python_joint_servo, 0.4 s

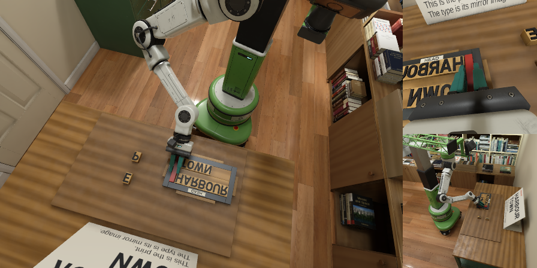R joints 81 60 -147 118 -26 -47 -94, 736 11 48, 75 20 -63, 26 -97 0, 19. Torso joints 573. Base. Camera 862 155 794, -38 -16 -91, -49 87 6
arm.servo_j([1.414, 1.043, -2.559, 2.063, -0.459, -0.815, -1.639])
arm.gripper.move(0.019)
torso.move(0.573)
base.move(0.000, 0.000, 0.000)

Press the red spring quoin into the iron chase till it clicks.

arm.servo_j([1.398, 1.060, -2.553, 2.084, -0.430, -0.834, -1.643])
arm.gripper.move(0.000)
